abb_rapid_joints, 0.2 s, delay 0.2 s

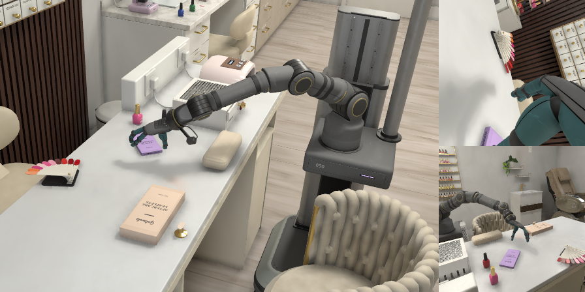R joints 40 56 -14 54 -37 32 35, 445 -545 60, -24 -36 -90, 50 -84 20, 81, tips 13 -12 102, 18 87 105, 3 91 105. Torso joints 413. Camera 1766 65 906, -83 -24 -50, -32 95 7
MoveAbsJ [40.4,55.7,-13.7,53.9,-37.0,32.2,34.8], vmax, fine, tool0;
g_MoveTo 80.6;
Set_thumb [12.8,-11.8,102.5];
Set_index [17.6,87.1,104.9];
Set_middle [3.5,91.3,104.7];
Set_torso [413.0];

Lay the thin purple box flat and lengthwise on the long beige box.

MoveAbsJ [42.0,55.5,-18.6,59.0,-46.3,28.4,20.8], vmax, fine, tool0;
Set_thumb [12.7,-11.9,102.3];
Set_index [17.8,90.5,103.1];
Set_middle [3.5,91.2,104.8];
